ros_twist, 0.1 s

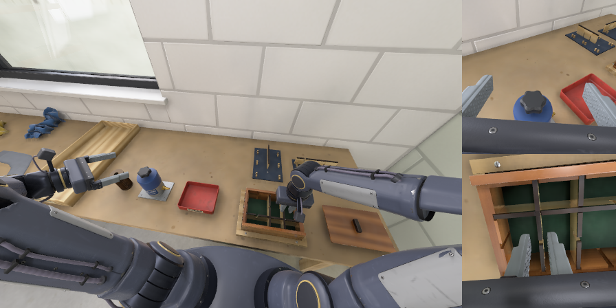R 323 -164 93, 0 -1 -100, 2 100 -1, 20. L 325 448 252, 75 -55 -36, -60 -80 -3, 110. Base. Camera 50 12 672, 67 10 -74, 14 -99 0

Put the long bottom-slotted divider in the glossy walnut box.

right_twist: {linear: {x: 0.121, y: -0.080, z: 0.057}, angular: {x: 0.03, y: -0.27, z: -0.57}}
right_gripper: {position: 0.020}
left_twist: {linear: {x: 0.000, y: 0.000, z: 0.000}, angular: {x: 0.00, y: 0.00, z: 0.00}}
left_gripper: {position: 0.110}
cmd_vel: {linear: {x: 0.000, y: 0.000}, angular: {z: 0.00}}
